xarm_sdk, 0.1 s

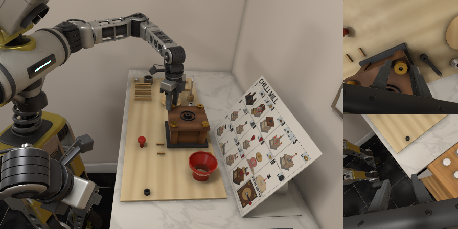R 397 -282 220, 5 50 -86, 100 -9 0, 42. L 444 267 122, 0 0 -100, 30 96 0, 37. Camera 647 -587 706, -19 79 -58, 96 27 6
right.set_servo_cartesian([397.4, -281.8, 219.9, 180.0, -30.2, 84.6])
right.set_gripper_position(322)
left.set_servo_cartesian([443.6, 267.0, 122.1, -180.0, 0.1, 162.8])
left.set_gripper_position(286)

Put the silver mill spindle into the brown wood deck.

right.set_servo_cartesian([397.3, -281.9, 220.0, 180.0, -30.2, 84.7])
left.set_servo_cartesian([443.6, 267.0, 124.7, -180.0, 0.1, 163.0])
